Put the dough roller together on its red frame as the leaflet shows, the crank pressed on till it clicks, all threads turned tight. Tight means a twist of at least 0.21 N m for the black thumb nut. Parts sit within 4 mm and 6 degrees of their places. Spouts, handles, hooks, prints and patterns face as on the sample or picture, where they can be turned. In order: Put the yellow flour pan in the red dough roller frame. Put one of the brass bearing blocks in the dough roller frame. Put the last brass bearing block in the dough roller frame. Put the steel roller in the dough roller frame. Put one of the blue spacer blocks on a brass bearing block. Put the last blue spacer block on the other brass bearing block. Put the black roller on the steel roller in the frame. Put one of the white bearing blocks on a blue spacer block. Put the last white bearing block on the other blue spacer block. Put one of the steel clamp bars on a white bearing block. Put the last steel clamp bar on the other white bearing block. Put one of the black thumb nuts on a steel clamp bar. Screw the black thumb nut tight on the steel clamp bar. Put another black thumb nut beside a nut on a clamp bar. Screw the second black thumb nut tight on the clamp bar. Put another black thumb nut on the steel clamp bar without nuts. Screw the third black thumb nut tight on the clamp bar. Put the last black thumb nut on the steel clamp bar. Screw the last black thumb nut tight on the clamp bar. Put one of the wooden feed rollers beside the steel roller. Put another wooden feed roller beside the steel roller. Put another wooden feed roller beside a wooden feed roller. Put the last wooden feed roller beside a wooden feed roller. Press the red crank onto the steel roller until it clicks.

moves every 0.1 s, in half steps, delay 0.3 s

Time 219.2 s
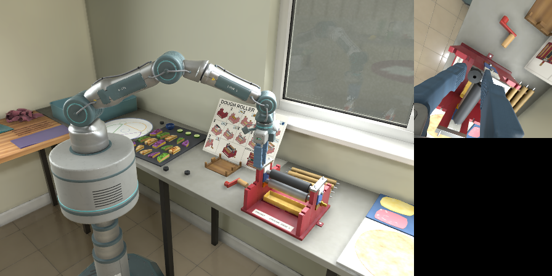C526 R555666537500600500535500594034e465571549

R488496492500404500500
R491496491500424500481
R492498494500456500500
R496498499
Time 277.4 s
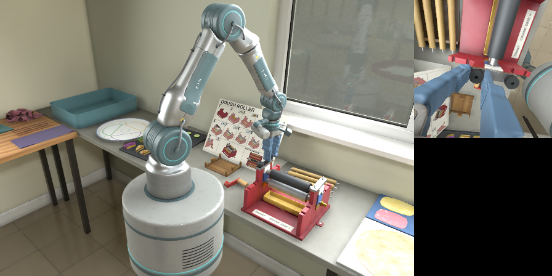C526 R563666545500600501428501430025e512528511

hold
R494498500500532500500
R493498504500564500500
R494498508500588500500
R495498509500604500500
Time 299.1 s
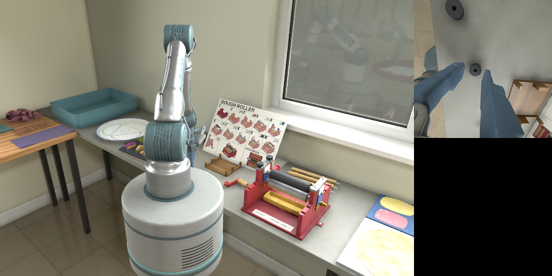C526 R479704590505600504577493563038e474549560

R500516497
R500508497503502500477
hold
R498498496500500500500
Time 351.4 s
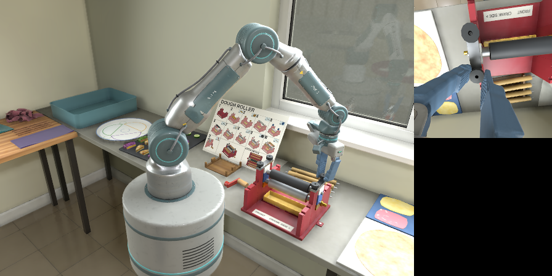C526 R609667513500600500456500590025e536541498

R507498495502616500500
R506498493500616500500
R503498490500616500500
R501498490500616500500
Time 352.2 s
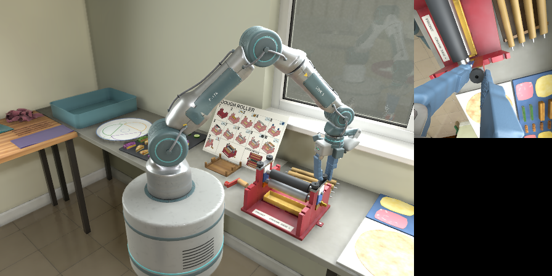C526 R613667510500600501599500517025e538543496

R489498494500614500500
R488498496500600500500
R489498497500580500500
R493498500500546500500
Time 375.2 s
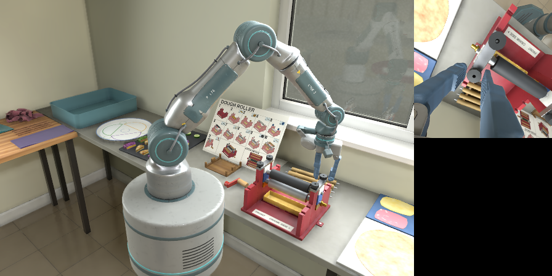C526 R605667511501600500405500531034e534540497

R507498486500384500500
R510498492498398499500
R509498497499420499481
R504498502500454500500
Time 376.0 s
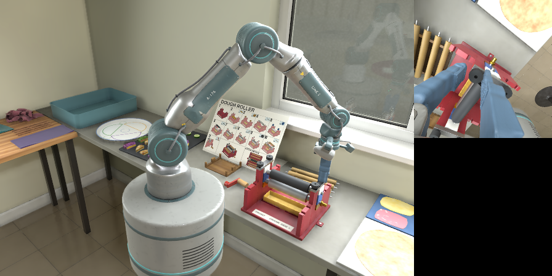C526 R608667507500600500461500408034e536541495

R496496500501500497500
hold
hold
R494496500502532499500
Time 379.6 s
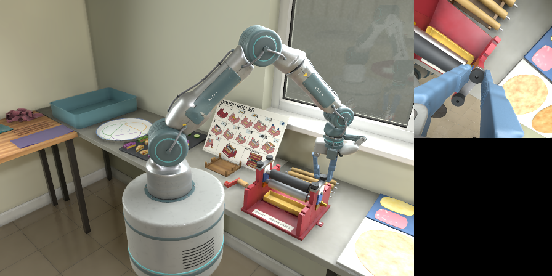C526 R612667509501600500593499464025e538543496

R496496500501518502500
hold
R497496502500504500500
hold
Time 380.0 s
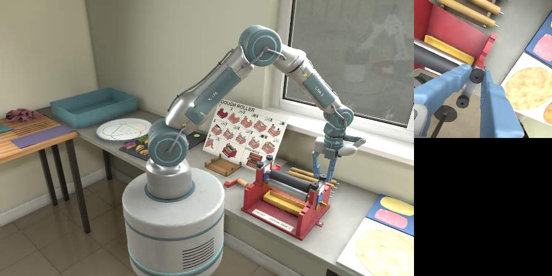C526 R612667508501600500586499449025e538543495

hold
R498496501500504500510
R500496500500502500509
hold
R499498498
R497498499500502500500
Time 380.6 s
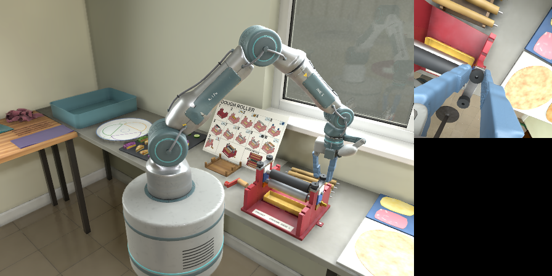C526 R612667508501600500585500448025e538543495

R497498499
hold
hold
R498488501
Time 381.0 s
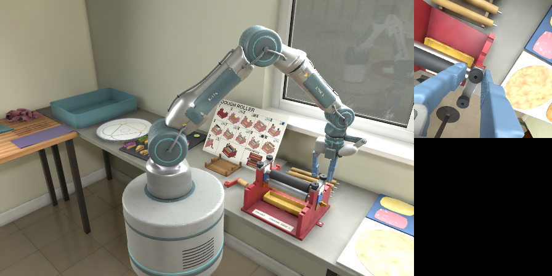C526 R612667508501600500585500447034e538543495

R498478504500496500500
R495468515500486500500
R493462527500476500500
R493464550500458500500
R491474567500442500496
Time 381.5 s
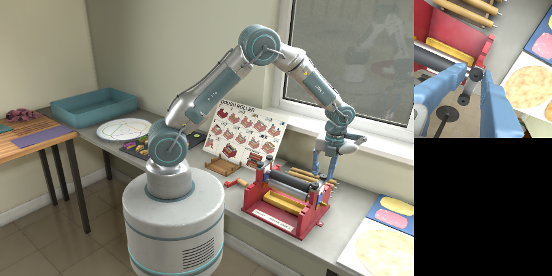C526 R612664509501600500586500449034e537542495

R492502576500432500500
R495520580500426500500
R495528583500422500500
R493530584502422500500
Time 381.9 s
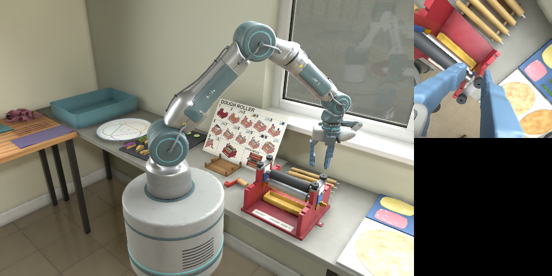C526 R611659520501600500598499482034e535540499

R490536582502424500500
R493542580500426500500
R494554571500434500500
R494568560502444501500
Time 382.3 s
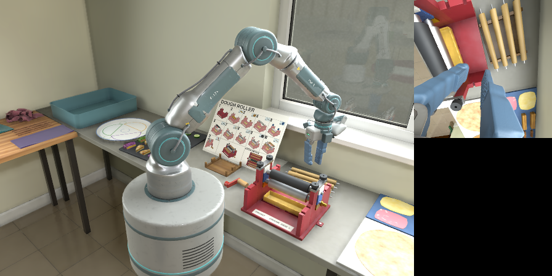C526 R610666538500600500592500540030e537545509

R495582541503460500500
R497588524501476499500
R499578511502488499500
R498564504
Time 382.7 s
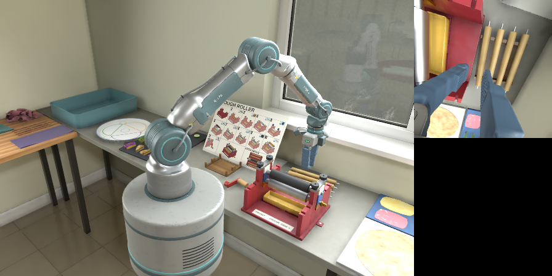C526 R609680553499600499564501577030e541554519

R497540499
R499518498
R499504498
R499502498
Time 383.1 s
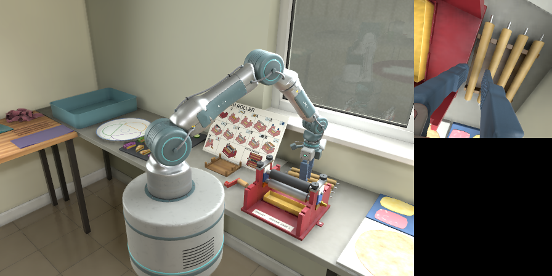C526 R609696556500600500557501582030e547565524

hold
hold
hold
hold
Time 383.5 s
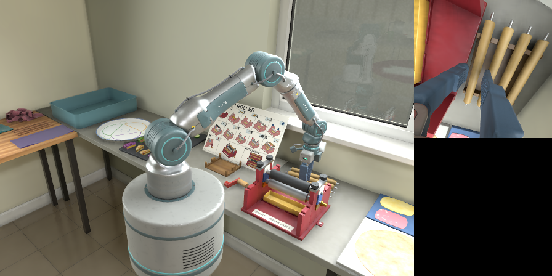C526 R609698556500600500558500582030e548567524

hold
R499496498
hold
hold
R499498498
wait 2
R498504497
R499510496
R499520496
R499528496
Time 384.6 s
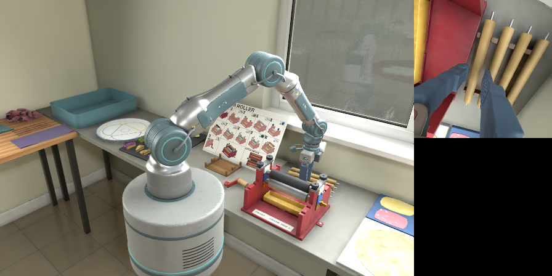C526 R609698555500600500558500582030e548567524

R497532495
R498530497
R499520498
R499512498
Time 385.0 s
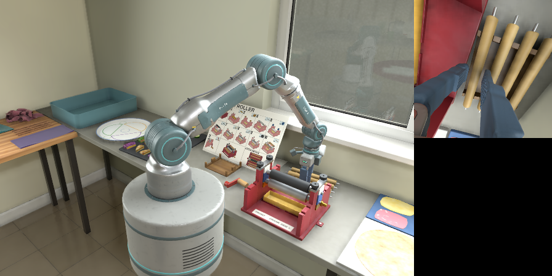C526 R609703555500600500558500582030e550570524

hold
R497500500
R497498500500500500481
hold
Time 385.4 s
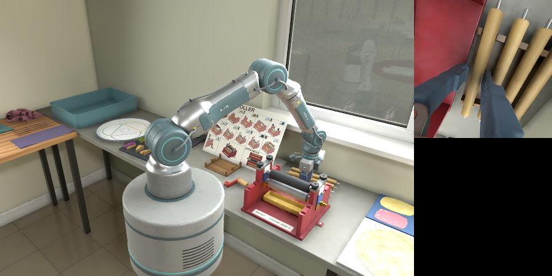C526 R609708554500600500558500582030e551573525

R498498497
hold
hold
hold
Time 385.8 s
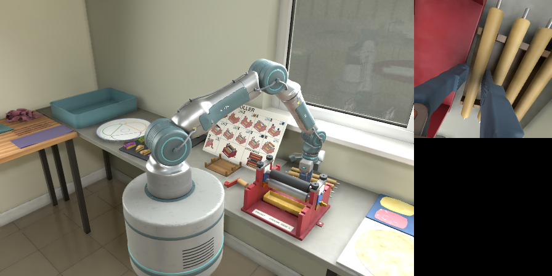C526 R609708554500600500558500582024e551573525

hold
hold
hold
hold
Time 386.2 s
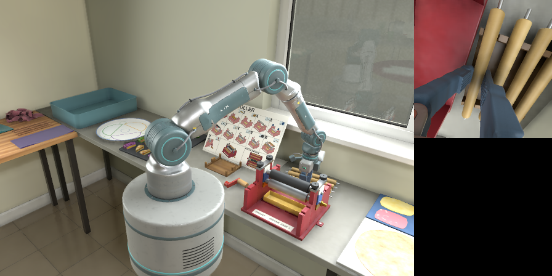C526 R609708554500600500558500582020e551573525

hold
R499488498
R497476500
R497454500
R499432498
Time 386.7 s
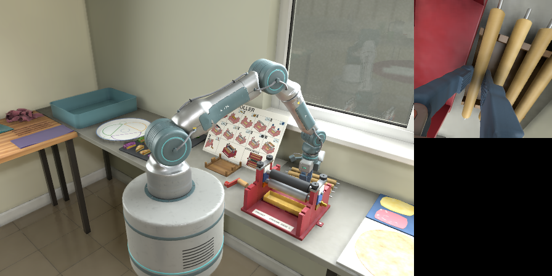C526 R609708554500600500558500582020e551573525

R499410498
R496396498
R494390495
R489392488500502500500
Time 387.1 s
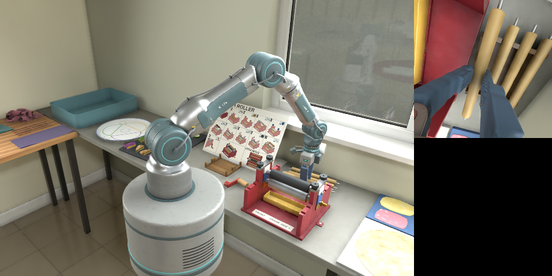C526 R609697554500600500558500582020e548567523

R477404474
R464414459500502500500
R451430442498504501500
R440444430
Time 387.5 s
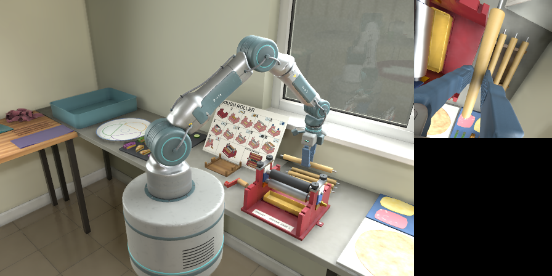C526 R608674552501600500558499581020e540553519

R434456424500504503500
R432462421501504502500
R430464420500504500500
R429468418498506501500
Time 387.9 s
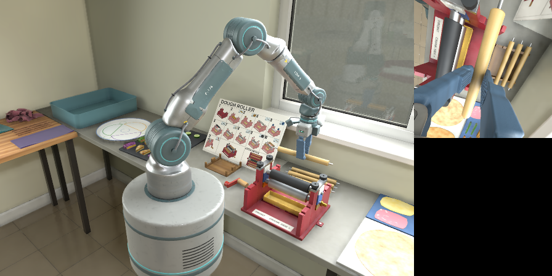C526 R596660539501600500560499580020e528538510

R432484423
R439504431498504501500
R452534444
R464560460498502501500
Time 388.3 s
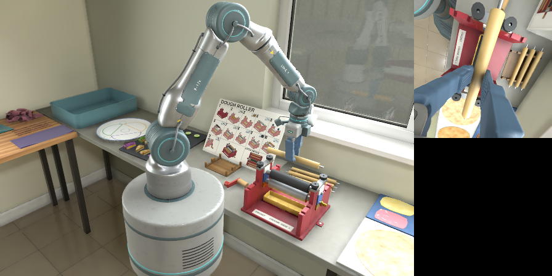C526 R582653522501600501563499578020e515527500

R481582477
R491592489
R495584497
R496564498
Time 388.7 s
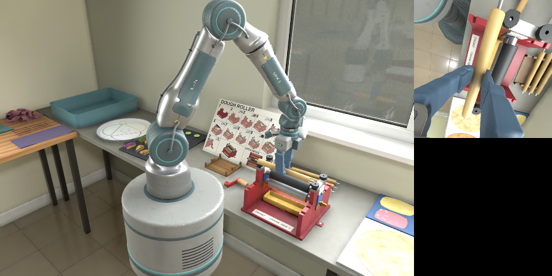C526 R573663511500600501564499577020e512525495

R496538498
R497518500
R497506500
R498502501
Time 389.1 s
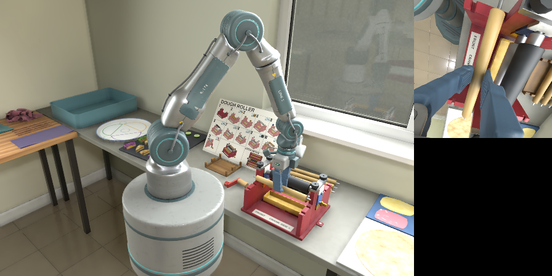C526 R572680510500600500564500577020e525532498

hold
hold
hold
R499496496
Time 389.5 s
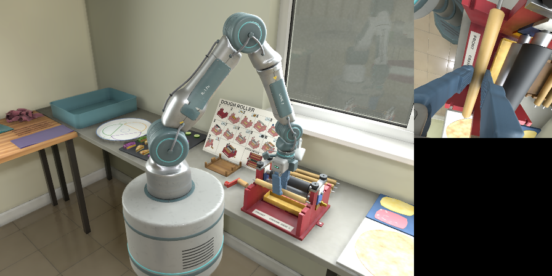C526 R572682511500600500564500577020e527534498

R501498494500502500500
R502504496
R499508498
R497514500
R497518500
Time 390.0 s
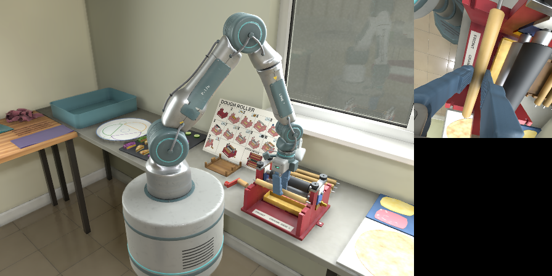C526 R572682510500600500565500576020e527534498

R500520500
R499516498
R497510500
hold
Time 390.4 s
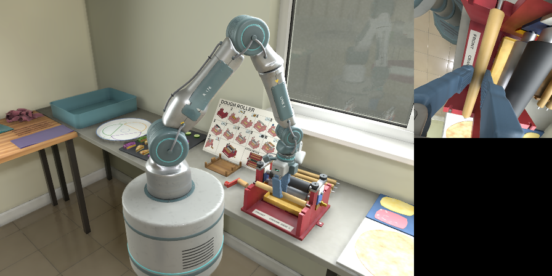C526 R572685510500600500565500576020e530536499

hold
R497500500502500499510
R497500500502500499508
hold
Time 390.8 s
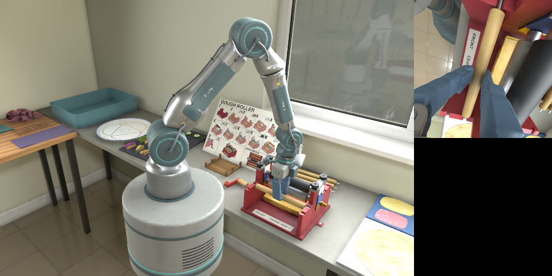C526 R572688510500600500565500576020e531538499

hold
R500498500
R501496502
R500492503
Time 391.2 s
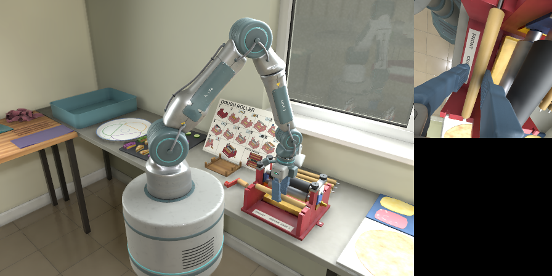C526 R572688510500600501565499576028e532538499

R498484501
R499466498
R499444498
R501426504500492500500
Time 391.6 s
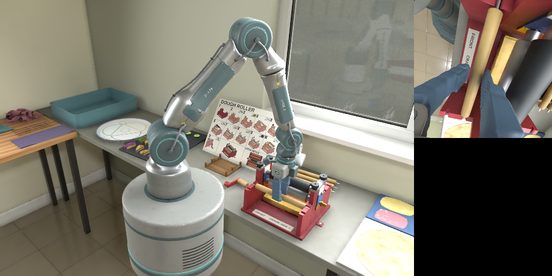C526 R573687510500600501565499576028e531538499

R505416512499482498500
R513424523497468497500
R524442535496452495500
R531468542496438493500
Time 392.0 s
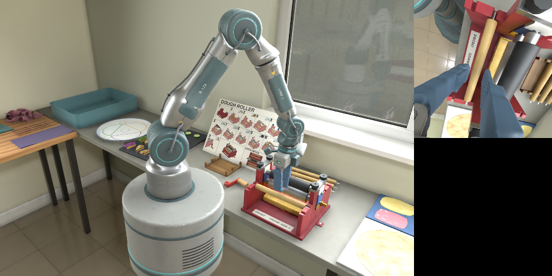C526 R573674511501600501562499579028e523531497

R536492549496430493500
R535508551494426494500
R535516552493426493500
R535518552492426492500
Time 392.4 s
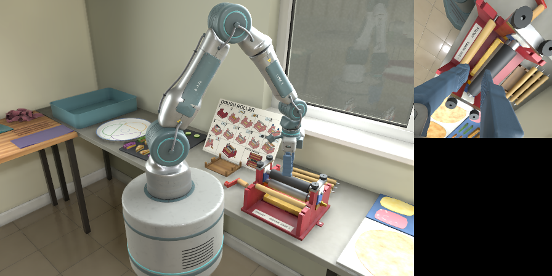C526 R579664519505600499527500596028e516527499

R535516552491424493500
R537516551489424493500
R537518551490426493500
R536518551488426493500
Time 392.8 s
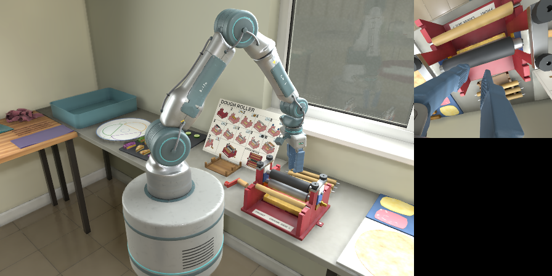C526 R587668531511599497471506595028e521532506

R536518550485426493500
R536518551485426495500
R536516551483426496500
R535516550482428495500
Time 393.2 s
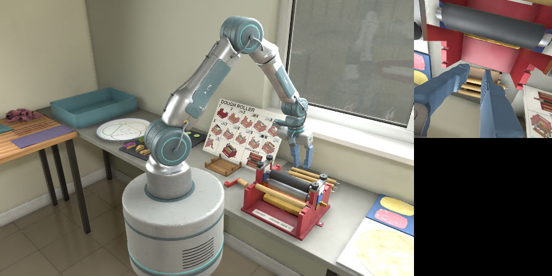C526 R595672541517598496429515569028e526538513

R536518550482428494500
R537518552479428496500
R537518551478428496500
R537520550478428497500
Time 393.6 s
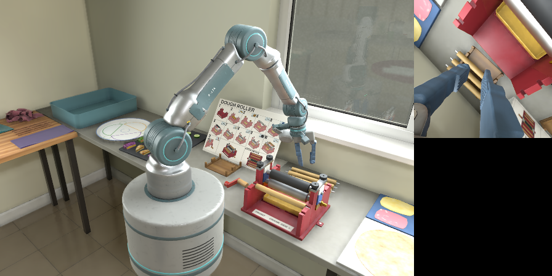C526 R604677554524597494404525511028e531545521

R535524550476428497500
R534536546477432496500
R531550541479442496500
R526558532484454497500
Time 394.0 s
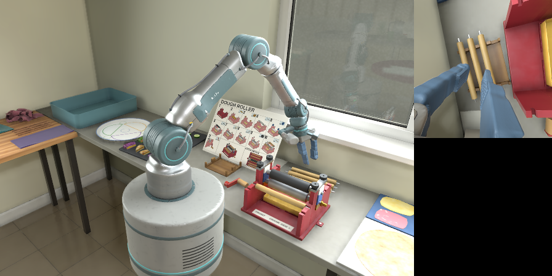C526 R612682565530595492414523455028e535554529

R520558520490470498500
R514544507494484499500
R506524501499494498500
R503508498
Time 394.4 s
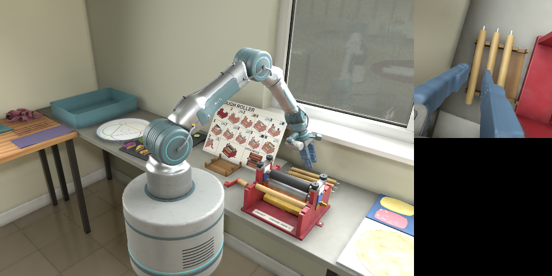C526 R618693574535593491439515422028e539566537

R499504496
R499502496500500500500
hold
hold
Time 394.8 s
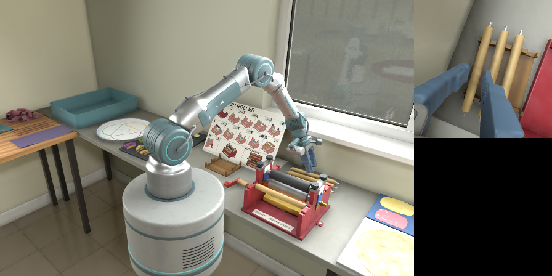C526 R620699575536593491443514419028e542572539

R499496498
hold
R500500500
R503506500
R506514498
R510522497
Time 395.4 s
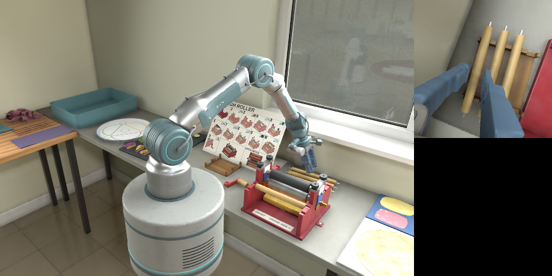C526 R620699575536593491443514419028e542572539

R513526498
R512528496
R509522496
R505514497
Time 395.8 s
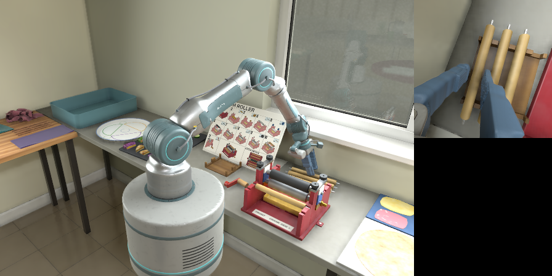C526 R622703575535593491443514419028e544576539

R502506499
hold
hold
R499496498500500500483
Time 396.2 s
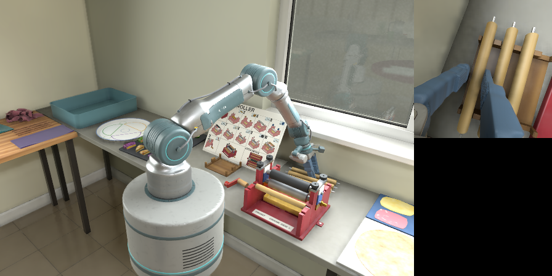C526 R624708574535593491443514419028e546581540

hold
hold
R499498498
hold
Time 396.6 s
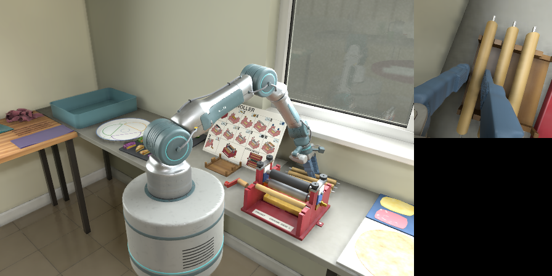C526 R624708574535593491443514419028e546581540

R499498498
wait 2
R499490498
R498478497
R495458493
R491440487500502500500
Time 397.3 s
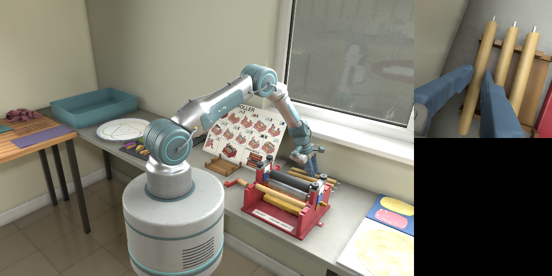C526 R624708575535593491443514419020e546581540

R483422476498502501500
R473416465497502502500
R461422449497504502500
R453434435495506504500
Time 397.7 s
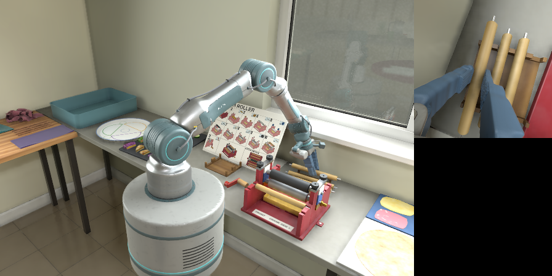C526 R623700573536593491443514419020e544574538

R445448426494506505500
R440460420492506506500
R437470415492506506500
R437476413494506505500
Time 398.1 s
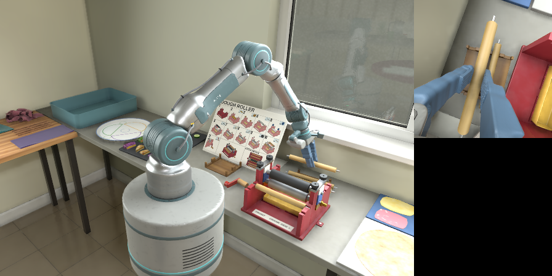C526 R616684563534593488441512420020e537558531

R440488418494506505500
R445500426494506505500
R456510443494504505500
R469514460
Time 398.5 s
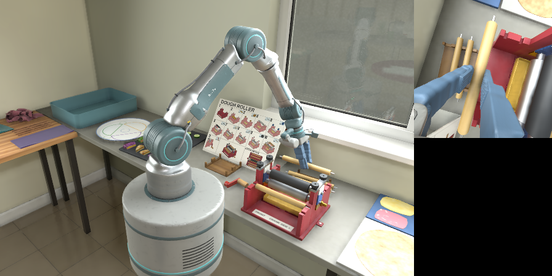C526 R602677546531594483437506422020e530545523

R483514477498502501500
R492510491
R497506497
R499502498
